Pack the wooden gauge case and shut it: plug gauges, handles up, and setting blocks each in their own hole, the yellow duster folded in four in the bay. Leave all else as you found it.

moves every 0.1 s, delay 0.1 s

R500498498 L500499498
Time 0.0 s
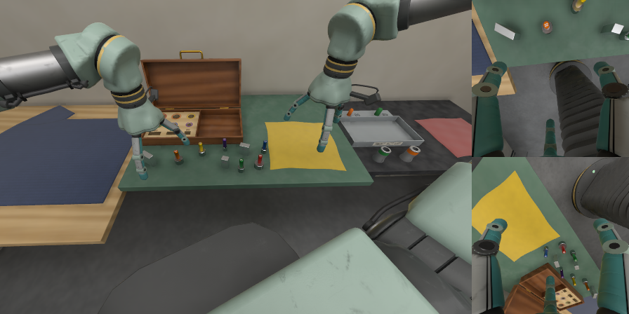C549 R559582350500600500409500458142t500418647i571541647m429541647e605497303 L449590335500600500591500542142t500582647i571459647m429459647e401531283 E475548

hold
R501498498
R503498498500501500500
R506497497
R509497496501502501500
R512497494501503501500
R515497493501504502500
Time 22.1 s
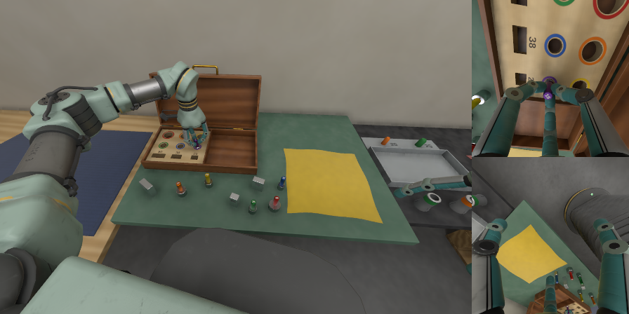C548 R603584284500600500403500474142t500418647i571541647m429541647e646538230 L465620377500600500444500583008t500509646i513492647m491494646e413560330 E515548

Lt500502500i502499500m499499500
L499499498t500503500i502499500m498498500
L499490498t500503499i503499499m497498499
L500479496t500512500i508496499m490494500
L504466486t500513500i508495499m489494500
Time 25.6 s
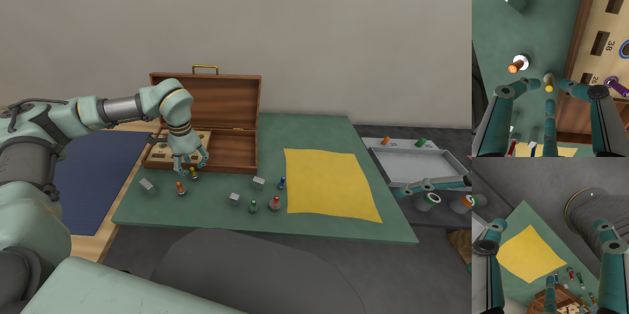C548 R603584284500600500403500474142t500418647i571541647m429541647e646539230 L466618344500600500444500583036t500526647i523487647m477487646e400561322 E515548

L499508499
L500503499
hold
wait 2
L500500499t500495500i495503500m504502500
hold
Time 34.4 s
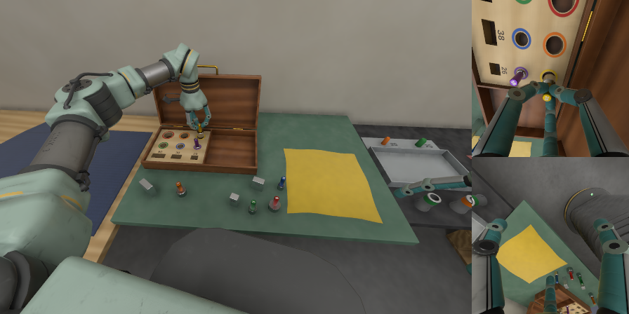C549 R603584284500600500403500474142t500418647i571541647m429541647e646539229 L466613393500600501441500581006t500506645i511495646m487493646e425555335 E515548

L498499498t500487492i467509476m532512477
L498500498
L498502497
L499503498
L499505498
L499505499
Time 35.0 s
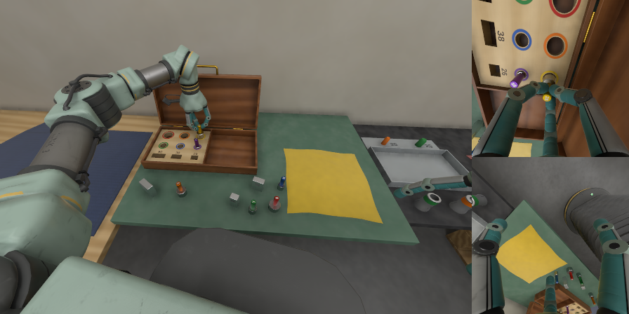C548 R603584284500600500403500474142t500418647i571541647m429541647e646539230 L466615393500600501441500581006t500506645i510495646m487493646e424556335 E515548

L499505499
L499505499
L499506498t500488493m533511477
L500506498
L500505499
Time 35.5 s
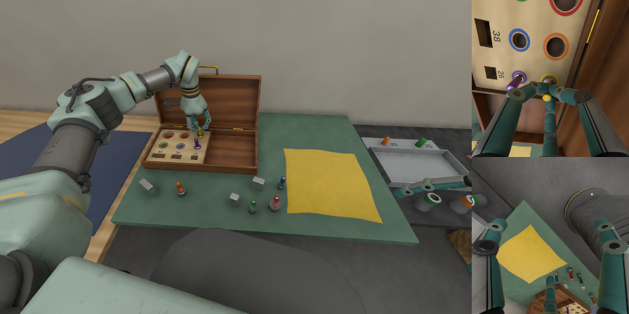C548 R603584284500600500403500474142t500418647i571541647m429541647e646539230 L466618393500600500441500581006t500506645i510495646m487493646e424558335 E515548

L500504499
hold
hold
Lt500490494i470508480m529511481
L500501498t500496498i487504494m513504494
Lt500501500i501500500m500499500
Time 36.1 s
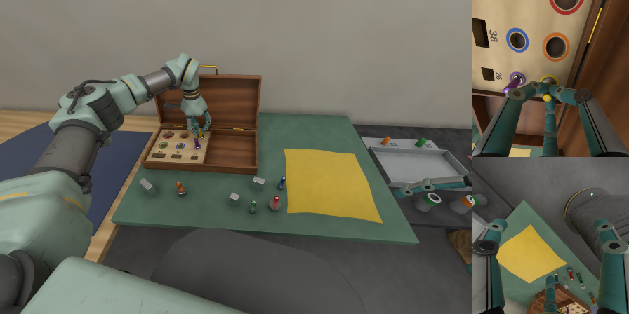C548 R603584284500600500403500474142t500418647i571541647m429541647e646539230 L466619393500600501441500581006t500506645i511495646m487493646e424559335 E515548

L500499498t500502500i501499500m499499500
L499490497t500502500i502498500m498498500
L499479494t500503500i502497500m497498500
L497466483t500514500i508493500m491494500
L496463469t500519500i509493500m490494500
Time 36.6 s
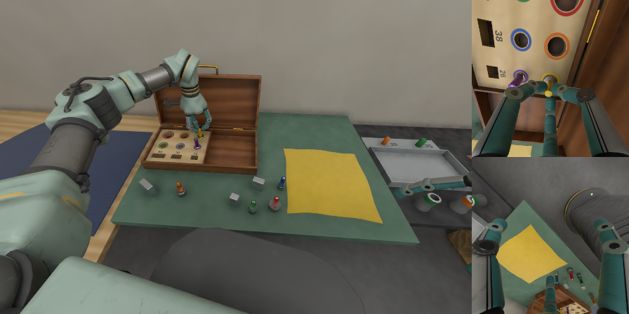C549 R603584284500600500403499474142t500418647i571541647m429541647e646539229 L466615392500600501441500581014t500511646i514493647m483491647e424557334 E515548

L493471453t500513501i508495500m494496500
L492484443i504498500m500499500
L492494437
L492498436
L493500436
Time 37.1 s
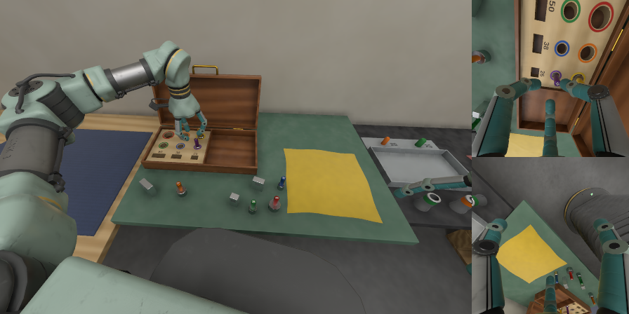C548 R603583284499600500403500474142t500418647i571541647m429541647e646539230 L463606370500600502441499581036t500526647i522487647m477487647e408552328 E515548

L493500436
L493500435
L492500436498500500500
L493504439
L494510446
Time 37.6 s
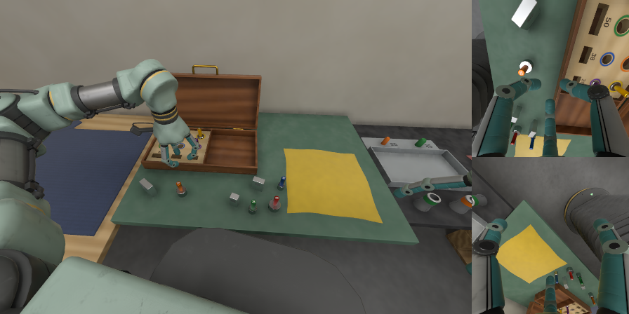C548 R603584284499600500403499474142t500418647i571541647m429541647e646539230 L460606342500600501441499581036t500526647i522487647m478487646e394555319 E515548

L495515461
L497517477
L499513490
hold
hold
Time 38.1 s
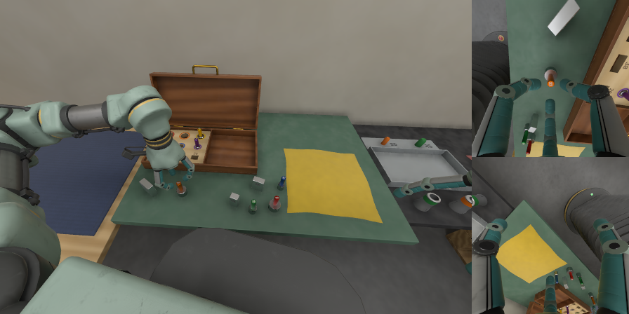C548 R603584284500600500403500474142t500418647i571541647m429541647e646539230 L458613328500600500441500581036t500526647i522487647m478487646e390559315 E515548

hold
L499507499
L499516500
L499522500
L499520501
L499512500
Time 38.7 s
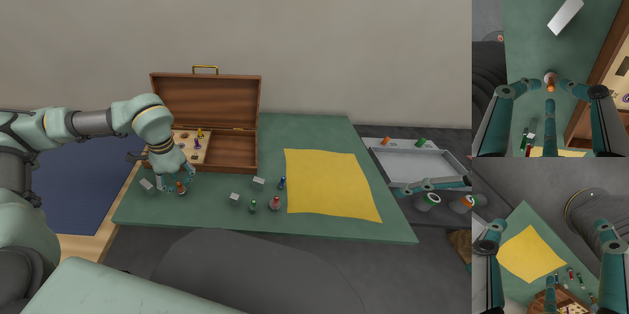C548 R603584284500600500403500474142t500418647i571541647m429541647e646539230 L458618329500600500441500581036t500526647i522487647m478487646e389562314 E515548

hold
hold
hold
L500500499t500495500i496502500m504503500
hold
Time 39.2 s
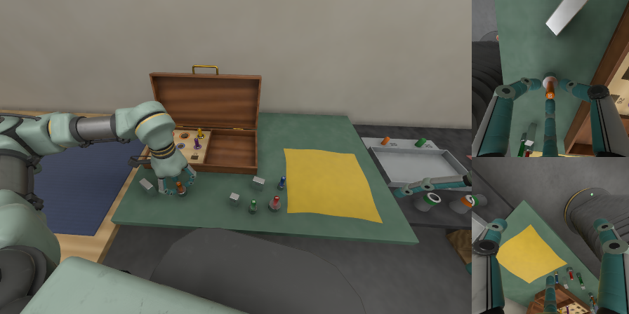C548 R603584284500600500403500474142t500418647i571541647m429541647e646539230 L458621329500600500441500581036t500526647i522487647m478487647e389563314 E515548

Lt500495500i496502500m504503500
Lt500495500i496503500m504502500
Lt500495500i496503500m504502500
Lt500495500i496503500m504502500
Lt500495500i495502500m504502500
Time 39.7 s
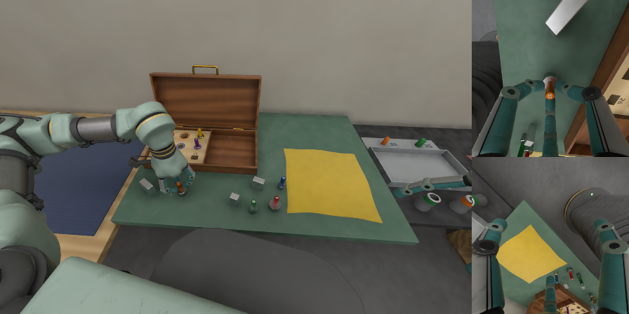C548 R603584284500600500403500474142t500418647i571541647m429541647e646539230 L458621329500600500441500581020t500518647i516491647m484491647e389563314 E515548

Lt500495500i495502500m504503500
Lt500495500i495502500m504503500
Lt500499500i495503500m502501500
Lt500495498i494504497m506503497
Lt500486492i483510489m517510489
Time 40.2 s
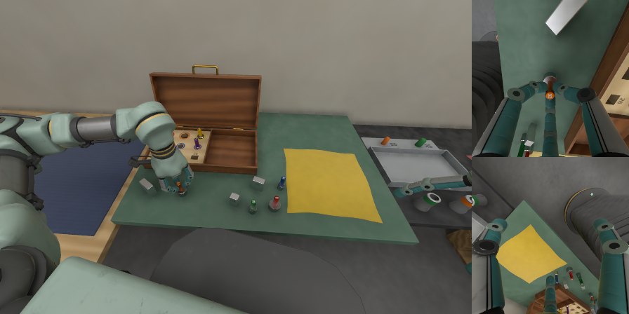C548 R603584284500600500403500474142t500418647i571541647m429541647e646539230 L458621329500600500441500581012t500513647i512493648m487493647e389563314 E515548

Lt500482490i479512485m522512485
L500497499m521512486
L500487499t500484491
L500474500i481512486
L499458503
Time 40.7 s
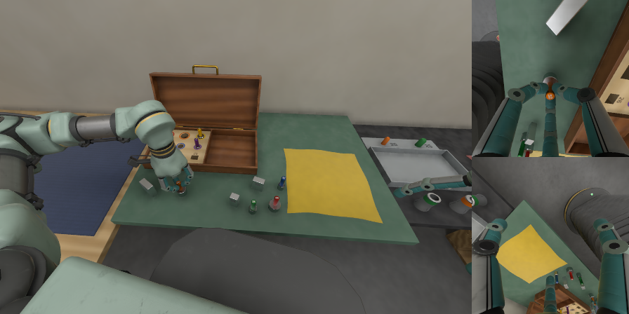C548 R603584284500600500403500474142t500418647i571541647m429541647e646539230 L458619329500600500441500581009t500512646i510494646m488494646e390563314 E515548

R500499499 L498448509
L496452525500500501500t500482489i479513484m523512484
L494464542t500480488i477515482m526514482
L493480556t500478486i474516479m528515479
L492491562
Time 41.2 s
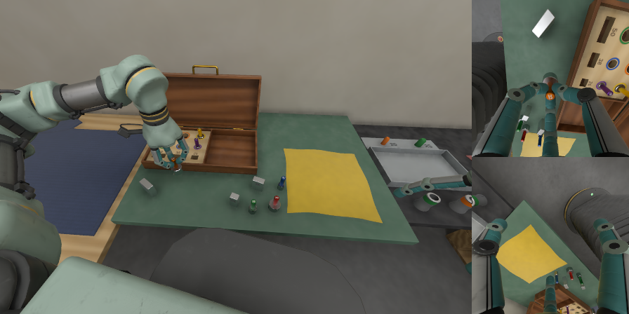C548 R603584284500600500403500474142t500418647i571541647m429541647e646539230 L457601340500600500441500581008t500511646i510494646m488494646e391553316 E515548

L491497564
L490499564
L490498564
L490499564
L491500564
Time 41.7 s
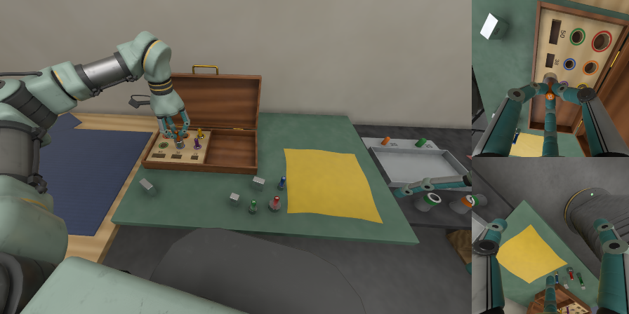C548 R603584284500600500403500474142t500418647i571541647m429541647e646539230 L453600368500600499441501581008t500511646i510494646m488494646e399550322 E515548

L491504561
L493515551
L494526538
L496531522
L497527510
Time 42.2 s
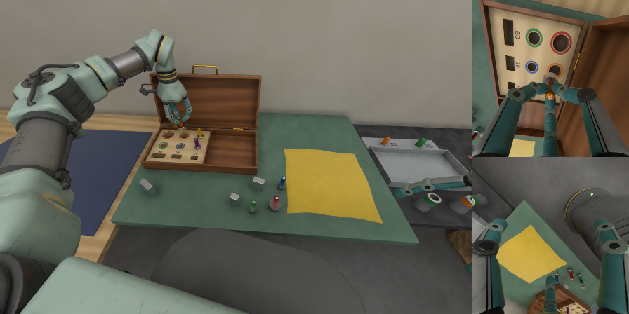C549 R603584284500600500403500474142t500418647i571541647m429541647e646538230 L450606392500600499441501581008t500511646i510494646m488494646e414550330 E515548

L499517502
hold
hold
hold
L500499498
L499501498
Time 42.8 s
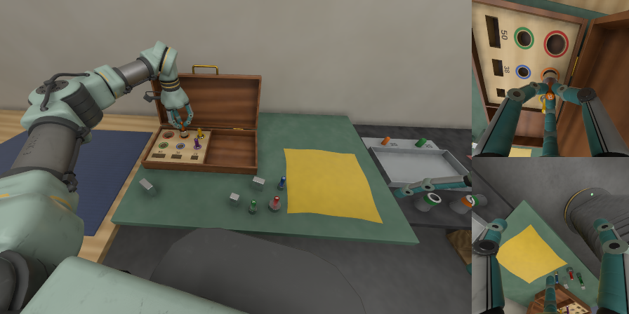C548 R603584284500600500403500474142t500418647i571541647m429541647e646539230 L449612394499600500441500581008t500511646i510494646m488494646e416554331 E515548

L499503498t499479487i475517479
L499504499
L500504499
L500503499
L500504499
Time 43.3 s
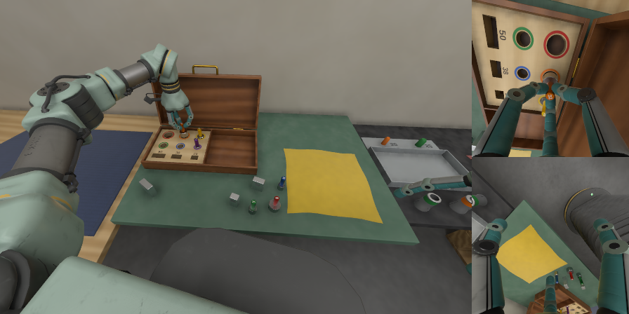C548 R603584284500600500403500474142t500418647i571541647m429541647e646539230 L449614394499600500441500581008t500511646i510494646m488494646e416555331 E515548

L500504499
L499505498
L499505498
L499505498
L500505499
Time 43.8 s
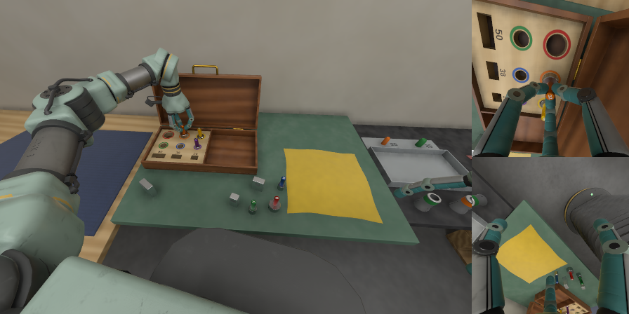C548 R603584284500600500403500474142t500418647i571541647m429541647e646539230 L449617394499600500442500581008t500511646i510494646m488494646e416557331 E515548

L500505499
L500505499
L500504499
L500503499
hold
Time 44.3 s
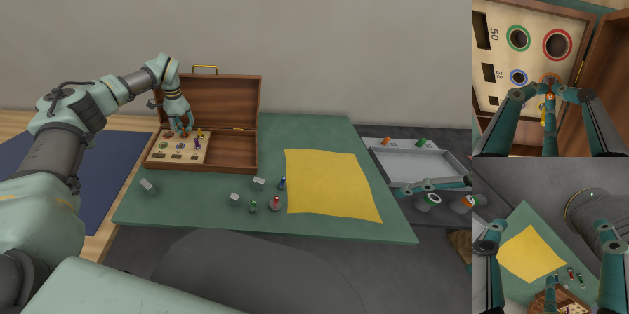C548 R603584284500600500403500474142t500418647i571541647m429541647e646539230 L449620394499600500441500581008t500511646i510494646m488494646e416558331 E515548

hold
L500503499500500500500
L500505499
L500506498
L500507498
hold
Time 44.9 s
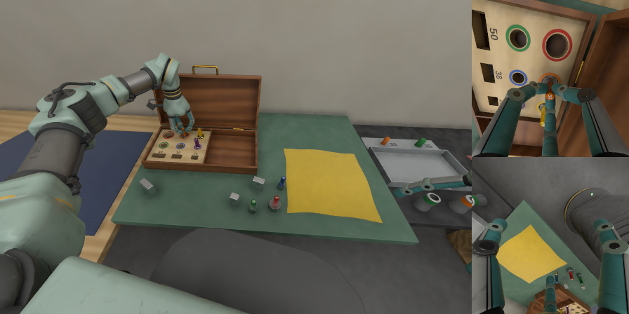C548 R603584284500600500403500474142t500418647i571541647m429541647e646539230 L449620394500600501441499581008t500511646i510494646m489494646e416559332 E515548

hold
L500505499t500489494i486509491m515508491
L500504499t500501500i499500500m501500500
L500504499500500500500t500501500i501499500m499499500
L500501498t500502500i502499500m498499500
L500491498t500503500i502499500m497498500
L503477496t500508500i506496500m493496500
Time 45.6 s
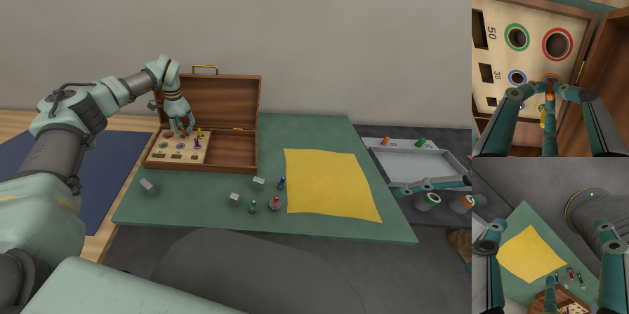C548 R603584284500600500403499474142t500418647i571541647m429541647e646539230 L449621394500600501441499581013t500514646i513493647m488493646e416559331 E515548

L513465490t500512500i510494499m491495500
L525462482t500509500i509495500m493496501
L538471473i505497500
L546484468
L551494465m499499500
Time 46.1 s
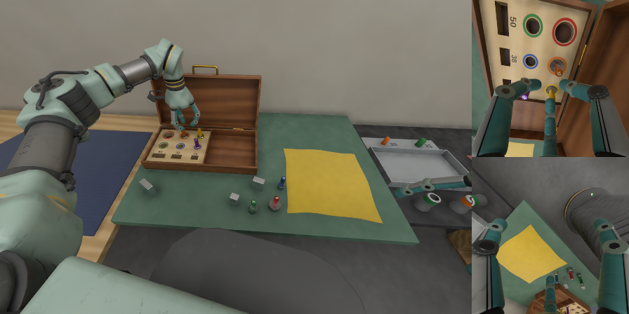C548 R603584284500600500403500474142t500418647i571541647m429541647e646539230 L457608389500600501441499581034t500525646i522487646m479488646e415552331 E515548

L552498465
L553499464m499500500
L553498464
L553498464
L552499464e532509509
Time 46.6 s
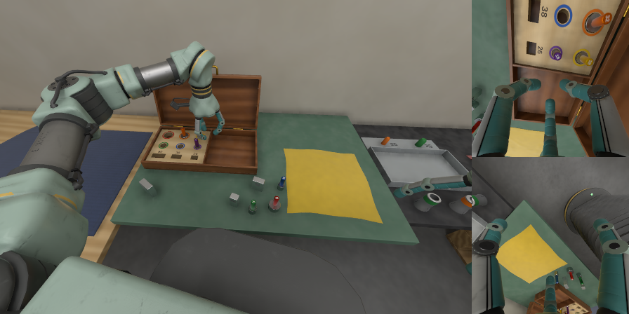C548 R603584284500600500403500474142t500418647i571541647m429541647e646539230 L481607373499600501441499581035t500526646i522487646m478487647e422553334 E515548

L552499464
L552499464499500499500
L552499465
L552499465
L552499464
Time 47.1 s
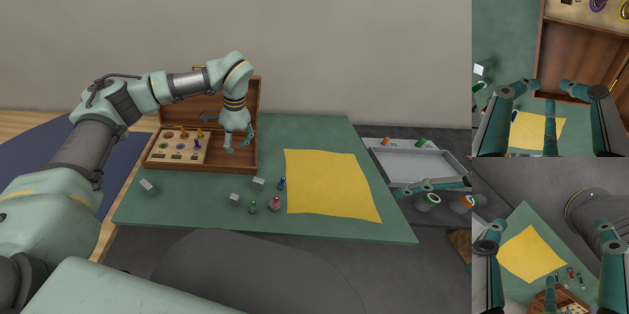C548 R603584284500600500403500474142t500418647i571541647m429541647e646539230 L504607358500600501441499581035t500526646i522487646m478487647e437556338 E515548

L552499464
L552499464
L551500465
L549504467
L544509470
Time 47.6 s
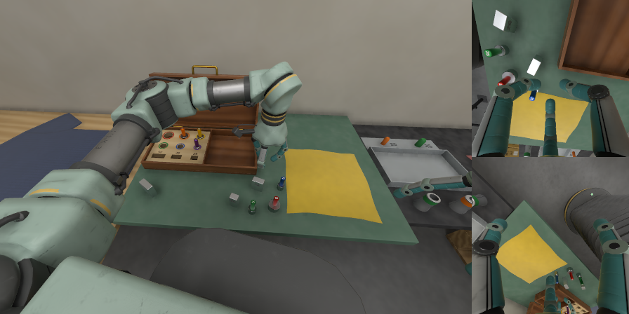C548 R603584284499600500403499474142t500418647i571541647m429541647e646539230 L528607342500600500441500581035t500526646i522487646m478487647e459558339 E515548

L531514478
L516516487
L505512495
hold
L499500499
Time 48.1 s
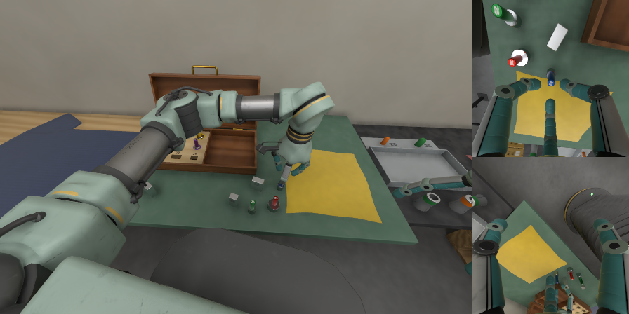C548 R603584284499600500403499474142t500418647i571541647m429541647e646539230 L541613333500600500441500581035t500526646i522487646m478487647e471562336 E515548

hold
hold
L498507500e500510499
L496515501
L496521501
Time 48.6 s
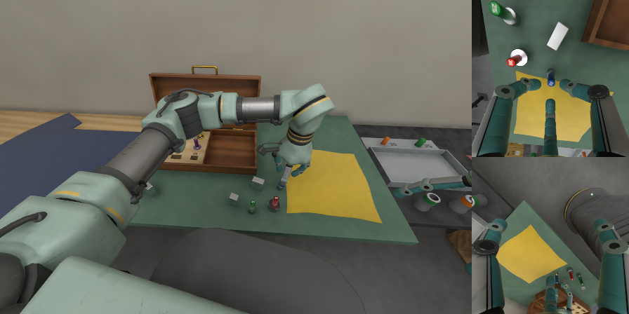C548 R603584284499600500403499474142t500418647i571541647m429541647e646539230 L542614333500600500441500581035t500526646i522487646m478487647e472563336 E515548

L497518501
L498511500
L499504499
L499500499
hold
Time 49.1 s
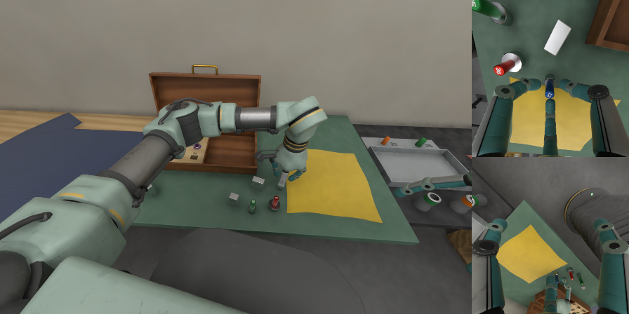C548 R603583284499600500403499474142t500418647i571541647m429541647e646538230 L541621334500600500441500581035t500526646i522487646m478487647e471568336 E515548

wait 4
L498498500
hold
hold
hold
L499500499t500497500i497502500m504502500
Lt500496500
Lt500496500i496502500m505502500
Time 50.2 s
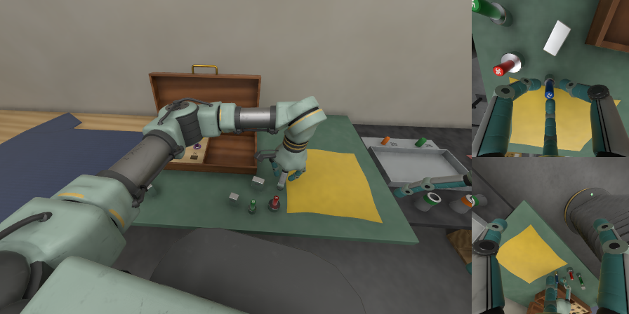C548 R603583284499600500403499474142t500418647i571541647m429541647e646538230 L541621334500600500441500581034t500525646i522487646m478488647e471568336 E515548

Lt500496500i496502500m505503500
Lt500496500i496502500m504503500
Lt500496500i496502500m505503500
Lt500496500i496502500m505503500
Lt500496500i496502500m505503500
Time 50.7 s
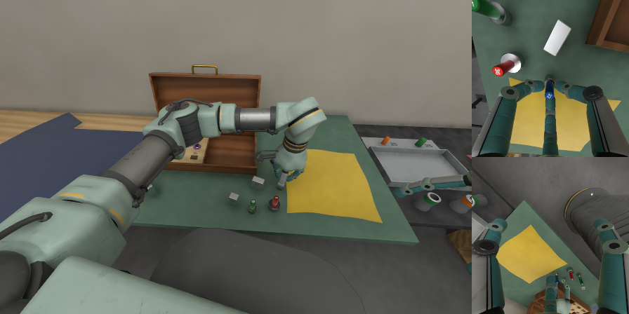C548 R603583284499600500403499474142t500418647i571541647m429541647e646538230 L541621334500600500441500581020t500518646i516490646m485491647e471568336 E515548

Lt500496500i496502500m505503499
Lt500496500i496503500m505503499
Lt500496500i501500500m501500499
Lt500496498i494504496m507503496
Lt500488493i483510489m518510489
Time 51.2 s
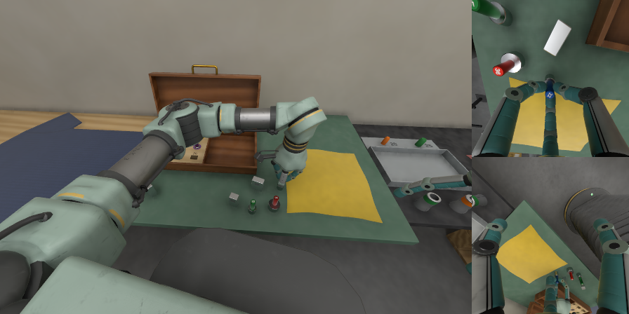C548 R603583284499600500403499474142t500418647i571541647m429541647e646538230 L541621334500600500441500581012t500514647i514492647m489494647e471568336 E515548

Lt500481488i473516481m527516480
Lt500479487i471516479m528516478
Lm526515479
hold
Lm526514480
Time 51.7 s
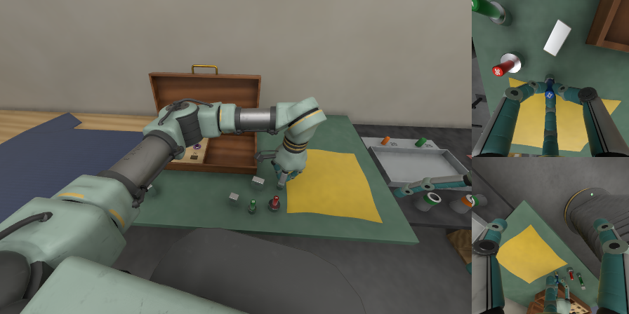C548 R603583284499600500403499474142t500418647i571541647m429541647e646538230 L541621334500600500441500581008t500512645i512493646m491496646e471568336 E515548

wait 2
L498488499
L498476499
L497460500
L493451502
L481451508
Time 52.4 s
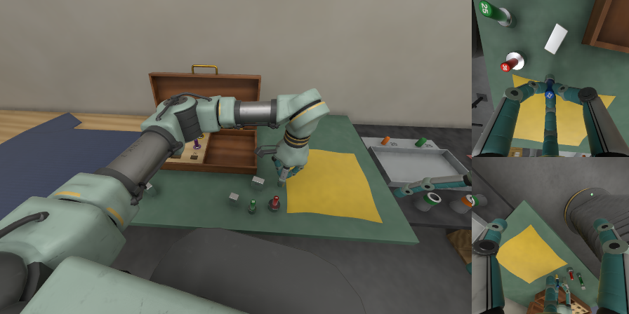C548 R603583284499600500403499474142t500418647i571541647m429541647e646538230 L541615334500600500441500581008t500512645i512493646m491496646e471564336 E515548

L466460515
L453476522499501500500
L446489525
L444497526
L443499526e449501500
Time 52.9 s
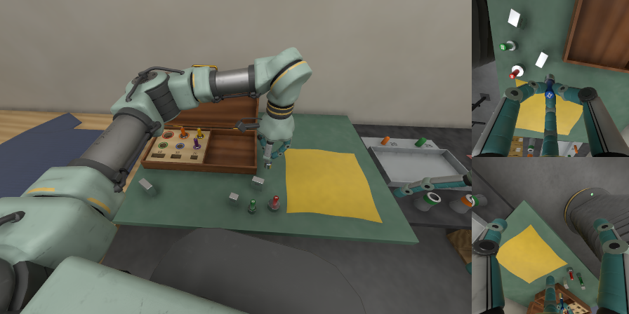C548 R603583284499600500403499474142t500418647i571541647m429541647e646538230 L526600341500600500442500581008t500512645i512493646m491496646e456553339 E515548

L444498526
L444499526
L443499526
L443499526
L443498526m526513480
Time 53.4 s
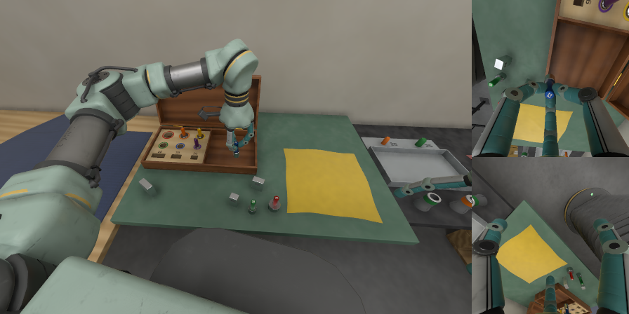C548 R603584284499600500403499474142t500418647i571541647m429541647e646538230 L501600353500600499442501581008t500512645i512493646m491496646e433552337 E515548

L444498526
L443499526
L443499526
L444499526
L444499525
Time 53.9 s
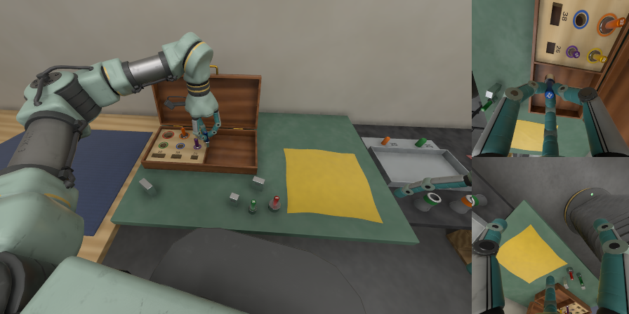C548 R603583284499600500403499474142t500418647i571541647m429541647e646538230 L476600366500600499442501581008t500512645i512493646m491495646e415550331 E515548

L445502525
L448506524
L458517519
L469526513
L483530507
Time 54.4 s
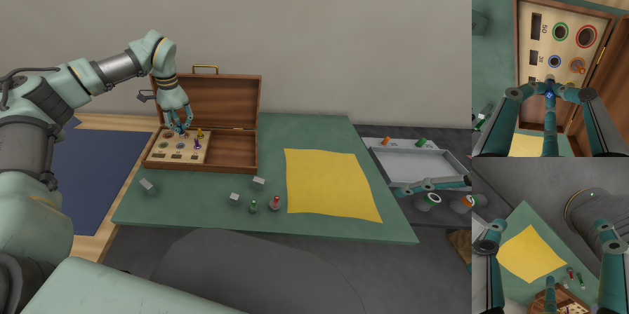C548 R603583284500600500403500474142t500418647i571541647m429541647e646538230 L453603377500600499442501581008t500512645i512493646m491495646e405550326 E515548

L492525503
L498514500
hold
hold
Lm526512481
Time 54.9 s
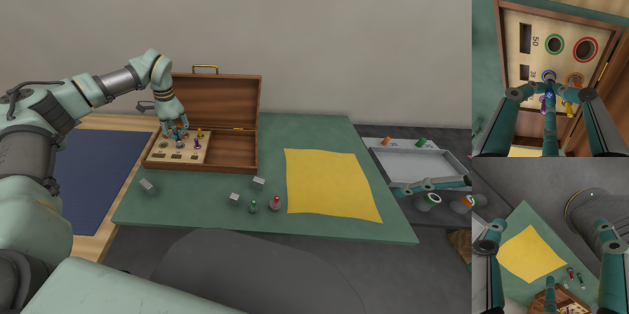C548 R603583284500600500403500474142t500418647i571541647m429541647e646538230 L448613379500600499442501581008t500512645i512493646m491495646e403555325 E515548

hold
L500499499
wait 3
L501498498
hold
hold
